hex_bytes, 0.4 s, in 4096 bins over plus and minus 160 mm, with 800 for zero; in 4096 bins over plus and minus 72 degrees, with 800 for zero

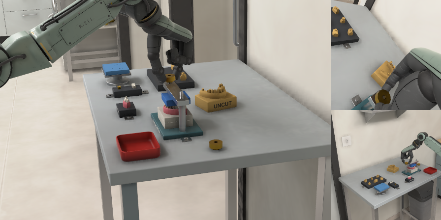R -6 381 1309, 0 100 1, 78 0 63, 11, tips 20 35 147, 21 76 149, 8 52 85, -13 49 75. Camera 495, -1 34 94, 100 4 0

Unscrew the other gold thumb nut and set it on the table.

7FE8087CA7FF80078FFFF80180F8008008008008028007C080080D7CF
